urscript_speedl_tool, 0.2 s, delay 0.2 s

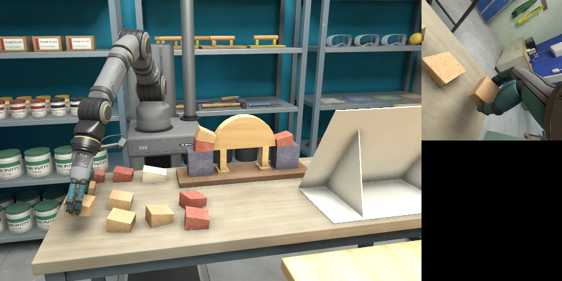R -300 354 664, -21 98 -2, 7 0 -100, 44, tips 13 11 104, 18 67 105, 4 67 105. Base. Camera 423, 0 30 95, 100 1 0

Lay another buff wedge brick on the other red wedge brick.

speedl(in_tool([0.065, -0.028, -0.080, 0.00, 0.00, 0.00]), a=5)
rq_move(162)
set_thumb([0.000, 0.000, 0.000])
set_index([0.000, 0.000, 0.000])
set_middle([0.000, 0.000, 0.000])
set_base([0.000, 0.000, 0.00])
